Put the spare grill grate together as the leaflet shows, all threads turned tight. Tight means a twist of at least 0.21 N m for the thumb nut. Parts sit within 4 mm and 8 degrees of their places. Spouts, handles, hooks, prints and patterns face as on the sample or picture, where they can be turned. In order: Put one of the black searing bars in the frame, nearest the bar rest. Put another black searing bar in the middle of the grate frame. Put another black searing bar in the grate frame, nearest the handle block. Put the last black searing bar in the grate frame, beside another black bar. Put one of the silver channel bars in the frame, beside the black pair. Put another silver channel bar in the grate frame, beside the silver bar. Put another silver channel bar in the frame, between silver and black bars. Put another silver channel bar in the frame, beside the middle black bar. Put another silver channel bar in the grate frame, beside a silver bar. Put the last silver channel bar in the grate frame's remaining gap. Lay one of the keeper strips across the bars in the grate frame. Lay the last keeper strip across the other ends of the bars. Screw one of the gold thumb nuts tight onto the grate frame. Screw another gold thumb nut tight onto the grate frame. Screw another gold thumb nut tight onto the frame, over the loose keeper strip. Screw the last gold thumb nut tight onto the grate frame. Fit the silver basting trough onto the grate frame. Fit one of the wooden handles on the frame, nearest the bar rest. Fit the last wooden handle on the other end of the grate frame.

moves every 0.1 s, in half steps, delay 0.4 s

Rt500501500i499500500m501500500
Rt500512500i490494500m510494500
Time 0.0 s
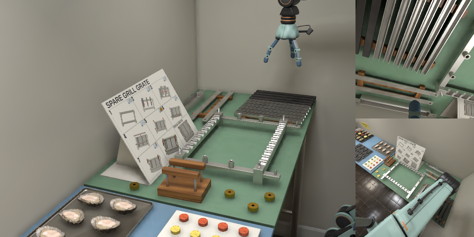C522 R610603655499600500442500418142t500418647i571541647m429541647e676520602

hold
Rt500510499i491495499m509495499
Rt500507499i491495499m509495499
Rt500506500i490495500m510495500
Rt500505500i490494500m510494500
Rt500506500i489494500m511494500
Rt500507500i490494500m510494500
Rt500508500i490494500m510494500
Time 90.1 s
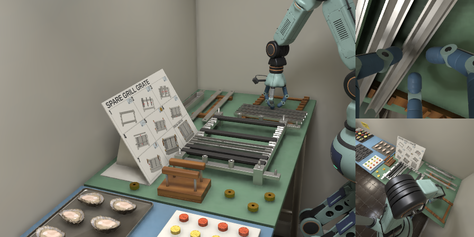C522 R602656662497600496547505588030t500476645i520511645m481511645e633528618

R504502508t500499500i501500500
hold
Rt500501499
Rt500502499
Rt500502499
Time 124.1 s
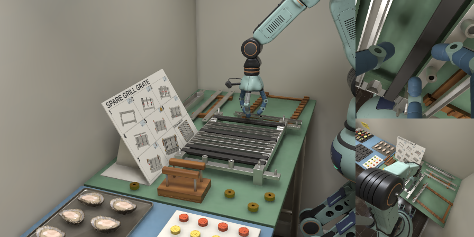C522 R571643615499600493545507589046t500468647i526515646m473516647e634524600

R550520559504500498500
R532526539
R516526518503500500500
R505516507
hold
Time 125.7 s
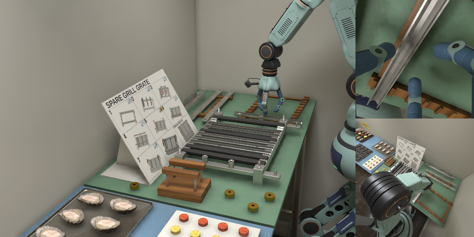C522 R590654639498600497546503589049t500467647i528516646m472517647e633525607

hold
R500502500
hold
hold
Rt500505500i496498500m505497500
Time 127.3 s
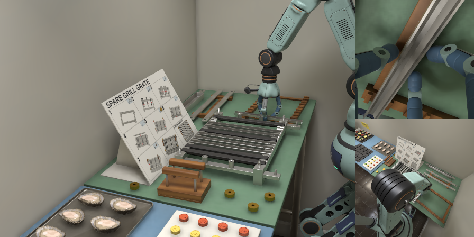C522 R589659639498600497547503588033t500470647i520512646m482510647e631526608

Ri496498500m506496499
Ri496498500m500499499
Ri496497500
Ri495497500
Ri495497500
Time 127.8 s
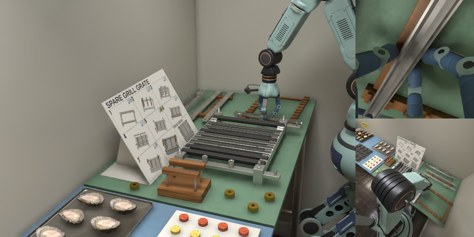C522 R589659639498600497547503588023t500470647i514508647m489507647e631526608

Ri495497499
Ri494496499
Rt500506498i494495496m506497497
Rt500511497i489492492m512494494
R500498500t500515495i485490488m515492491
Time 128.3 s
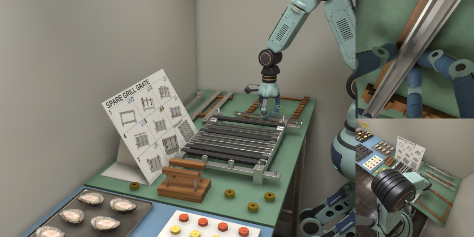C522 R589659639498600497547503588020t500470647i509506648m488506646e631526608

R500488500
R500474500t500514495
R500462500
R500452500t500514495
R495434496
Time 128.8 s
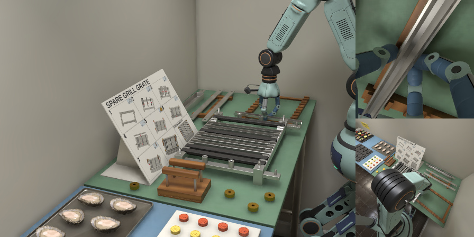C522 R589659639498600497547503588013t500471647i504504646m493505644e631526608

R487422487
R465434464500498500500
R446456440498496499500
R431478426498494499500
R427494422500496500500
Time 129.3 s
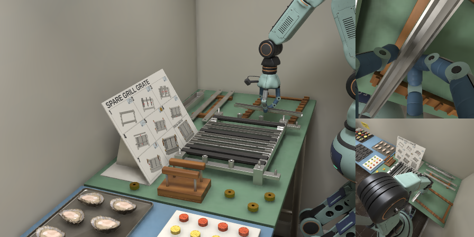C522 R589645638498600497547503588013t500471647i504504646m493505644e641522601

R427504422500496500500i488490491
R433510424499496502500
R446524440499496502500
R462538458
R478540477
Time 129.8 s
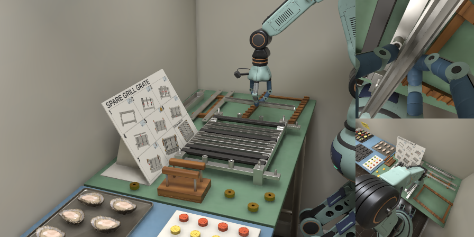C522 R573637620499600498544502590013t500472647i504504646m493505644e637523598

R492532491
R500518497
hold
hold
hold
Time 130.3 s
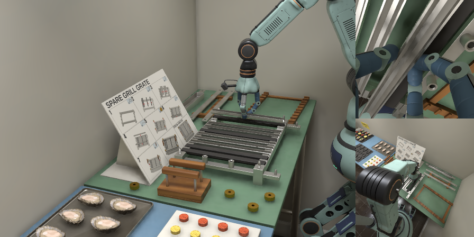C522 R562645608499600498542503591013t500472647i504504646m493505644e627527598

R499504502496498502500
R497512503493496502500
R500514503
R502512501496498502500
R500512500497498500500
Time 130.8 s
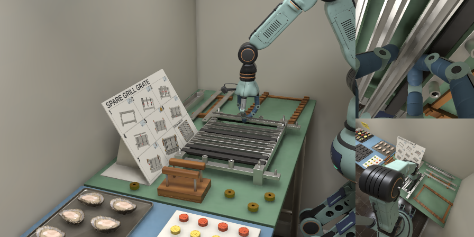C522 R562647608498600497542503591013t500472647i504504646m493505644e627527599

R500512500
R500512500
R500510500
hold
hold
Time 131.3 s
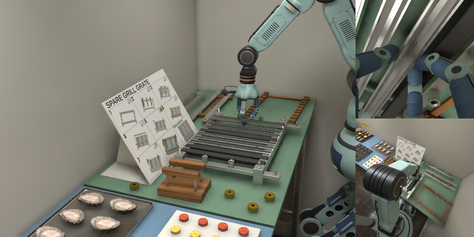C522 R562651608498600493539507592013t500472647i504504646m493505644e624528600

hold
Rt500515494i489491492m512493493
R500498500
hold
hold
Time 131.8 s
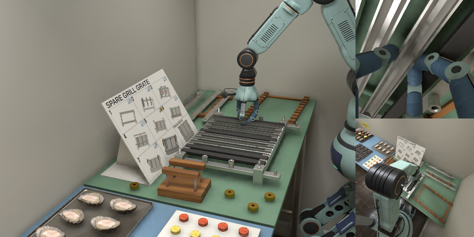C522 R561652608498600493539507592012t500471647i504504646m493504644e623529600

hold
R500502500t500513495i490492493m510494494
R502502501500502500500t500505498i496497497m504497497
R502496501t500499500i501500500m499500500
R500490500500500500500t500497500i503502500m497502500
R499482502t500496500i504503500m495503500
R500476500t500489500i519510500m483509501
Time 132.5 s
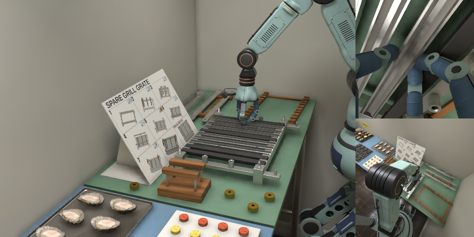C522 R561652608498600493539507592013t500471647i504504646m493504644e623529600

R500474500t500493500i521511500m484509502
R500474500t500500499i515508501
R500482500t500507500
R500494500t500507500i502500500
Rm498501500
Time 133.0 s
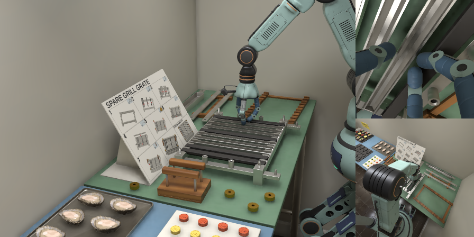C522 R562648608498600493540507591035t500463647i516510646m482510645e626527599

Rt500502500
R500500503t500494500i506503500m494504500
R497496513t500482500i516509500m484509500
R494492526500496500500t500480500i518510500m482510500
R490492544500476500500
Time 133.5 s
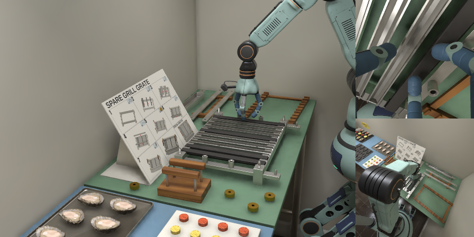C522 R562645608498600493540507591045t500469647i526515646m474515646e628526599

R488496562502456501500
R483498584503442503500
R480500600503436503500i501501500
R477500608503436503500
R477500608504438501500
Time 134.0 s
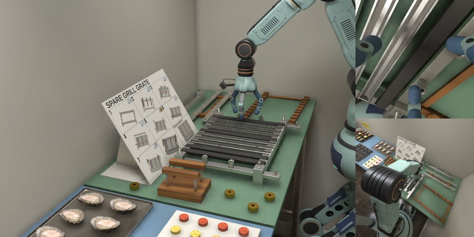C522 R560643615499600493528507596085t500449647i544525647m456525646e626528602

R478500606504436501500
R478502606503436503500
R478502609503438503500
R478502606504438501500
R479502604506432502500
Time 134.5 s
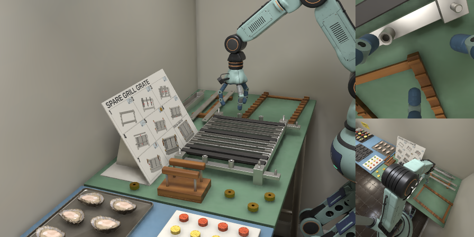C522 R554643643500600495470505595088t500448647i545526646m455526646e617535613

R480502597505432504500
R483508581503446503500
R486516564502462501500
R491522539503482500500
R495522522
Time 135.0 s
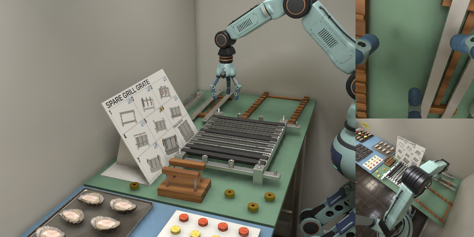C522 R548643672501600498421501561088t500448647i545526646m455526646e610546627

R498514509502500501500
hold
hold
hold
R500512500
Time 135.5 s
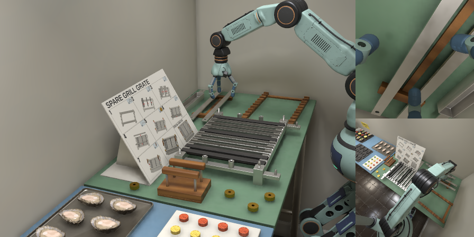C522 R545648685501600500409501541088t500448647i545526646m455526646e606553633

R500526500
R497536500
R497540500
R498534499
R500526500
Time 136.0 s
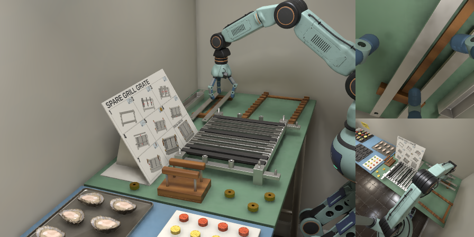C522 R545650685500600500409500541088t500448647i545526646m455526646e606554634

R500520500
R501516498
R501510498
hold
hold
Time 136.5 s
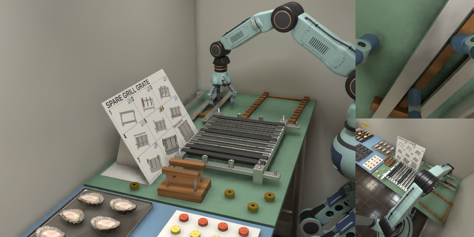C522 R545659685500600500409500541088t500448647i545526646m455526646e604558635

Rt500505500i496497500m505497500
hold
Rt500505500i500499500
Rt500505500i501500500m504497500
R500500500t500505500m504497500
Rt500505500i501500500
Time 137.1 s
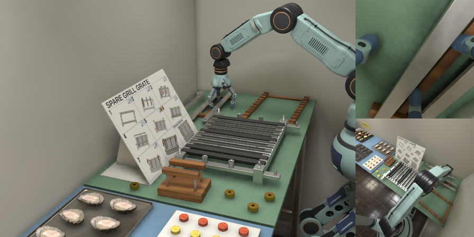C522 R545660685500600500409500541085t500450647i544526646m456526646e603558635

Rt500505500m504497500
Rt500505500m504497500
Rt500505500m504496500
Rt500505500m499499500
Rt500505500
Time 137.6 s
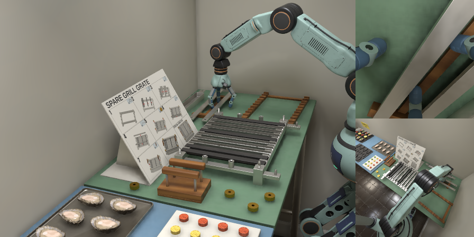C522 R544660685500600500409500541078t500458647i544526646m459525646e603558635

Rt500505500
Rt500505500
Rt500505500
Rt500505500
Rt500505500
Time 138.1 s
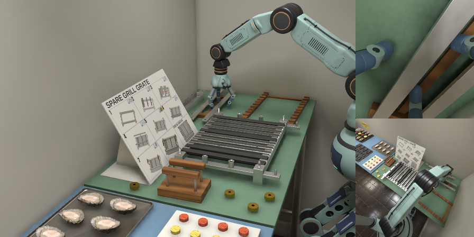C522 R545660685500600500409500541072t500466647i544526646m460524647e603558635

Rt500505500
Rt500505500
Rt500505500
Rt500505500
Rt500505500
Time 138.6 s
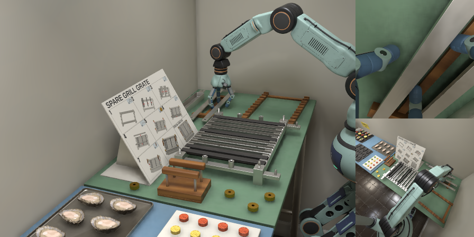C522 R545660685500600500409500541067t500474647i544526646m460524647e603558635

Rt500505500
Rt500505500
Rt500505500
Rt500505500
Rt500505500
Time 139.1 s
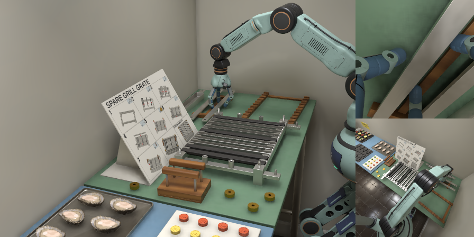C522 R544660685500600500409500541061t500482647i544526646m460524647e603558635

Rt500502499i496498500m503497500
Rt500505497i491495500m509494499
Rt500509494i486492498m513491497
Ri489493498m512491497
Rt500512495i492492499m510490498
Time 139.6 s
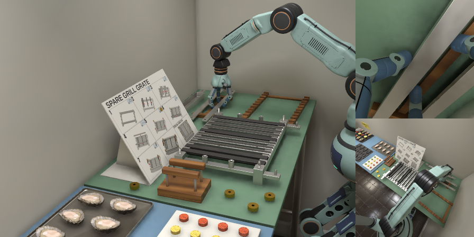C522 R545660685500600500409500541057t500488647i544526647m460525647e603558635

Ri495492499m507489498
Ri496492499
Ri497491499m505489498
hold
R500498500m505488498
R500492500
R500482500
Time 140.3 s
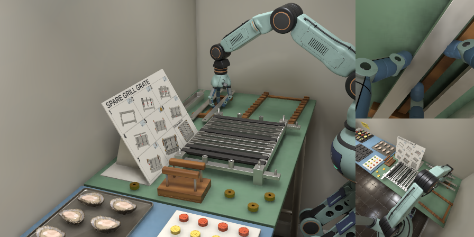C522 R544660685500600500409500541047t500488647i536523646m467523646e603558635

R500476500i498491499m504488498
R500472500
R500462500
R500450497i499491499m503489498
R498436483
R494430464i500490499m503490499
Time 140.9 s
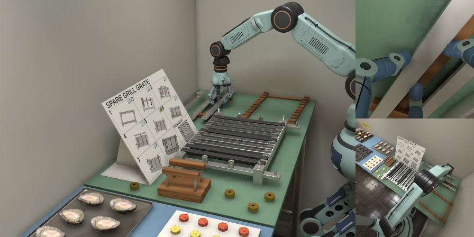C522 R544657685500600500409500541047t500487648i536522646m467521646e604556635

R486446432
R479474405498500499500
R477490396
R476494393
R479496393498500499500
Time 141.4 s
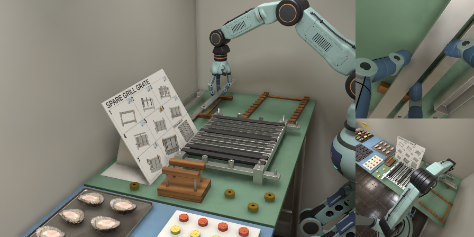C522 R543642677500600500409500541047t500486648i536522646m466521646e608548628

R480498395
R478498394498500499500t499514493m504489498
R478498394
R479496393
R480496395498500499500
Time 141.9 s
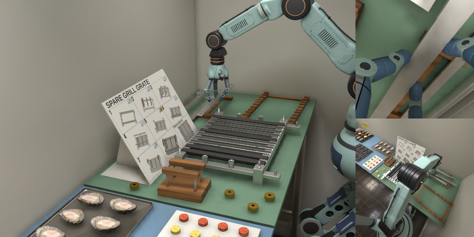C522 R537641648501600500409501541047t500486648i536521646m467521646e608542615

R478498394
R477498396
R477498396
R480496395498500499500t499515492i500492499
R480498404
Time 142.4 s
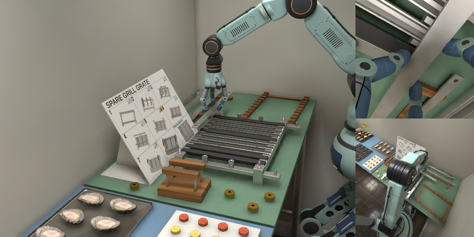C522 R531641618502600499409502541047t500486648i536521646m467521646e606541603

R482498418497500500500
R490498443
R494500464
R497500482
hold
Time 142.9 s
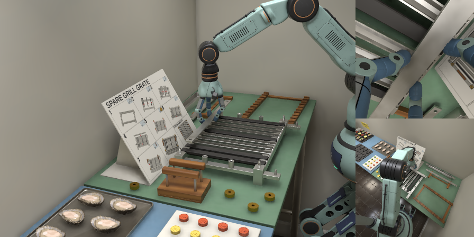C522 R526641592503600499409503541047t500486648i537521646m467521646e603543593

hold
hold
hold
R491498505
R478498511
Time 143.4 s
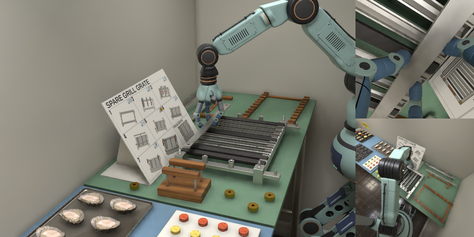C522 R525642587503600498409503541047t500486648i537521646m467521646e602543592

R470500514501500498500
R467502515
R474506513
R484508507
hold
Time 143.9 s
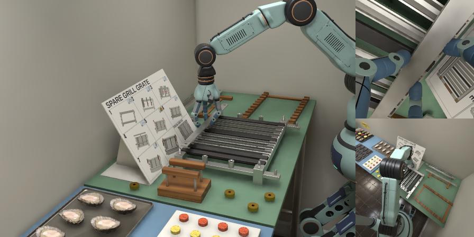C522 R521642588503600498409504541047t500486648i537521646m467521646e599546592

hold
hold
hold
R500498500
R502500501
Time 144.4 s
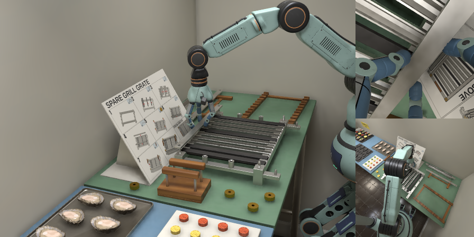C522 R517644590504600498409504541047t500486647i537521646m467521646e596550593

R502500501502498501500
R502502501
R500504500
R500506500
R500506500
R500506500
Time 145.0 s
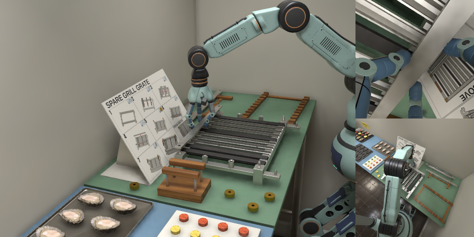C522 R517644590503600499409503540047t500486647i537521646m467521646e596550593

R500506500
R502506501
R502506501
R500506500
R500506500
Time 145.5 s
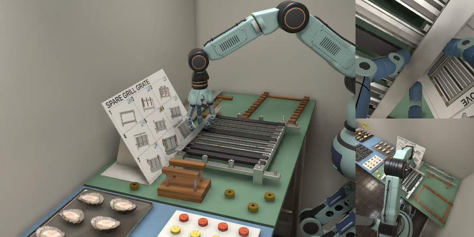C522 R517647590503600499409503540047t500486648i537522646m467521646e595551593

R500506500
R501506498
hold
hold
R502500501
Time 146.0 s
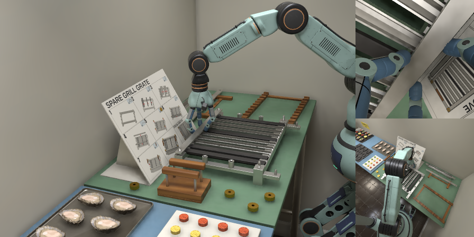C522 R517649590503600499409503540047t500486647i537522646m467521646e595552593

R502502501t500508497i500496500m502495499
R502502501500502500500t500501500i499500500m500500501
Rt500498500i502501500m498501500
Rt500496499i504502500m496502500
R500498500t500485498i510505500m489505500
